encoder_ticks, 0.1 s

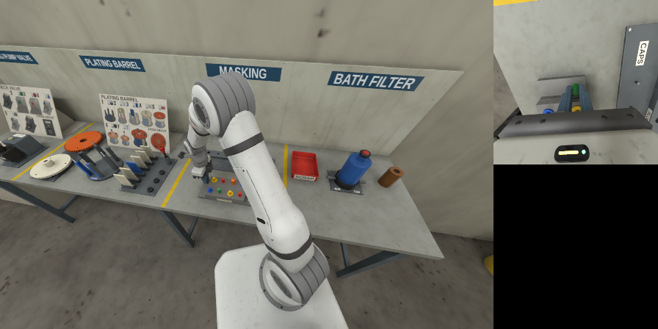R joints -28 35 108 0 37 -41, 514 240 44, 0 0 -100, 93 -37 0, 13. Torso joints 514. Camera -1 134 694, 66 -13 -74, -19 -98 0
1731,2450,3273,2048,2472,1587,13,514

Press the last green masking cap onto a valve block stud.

1732,2468,3269,2047,2459,1587,0,514
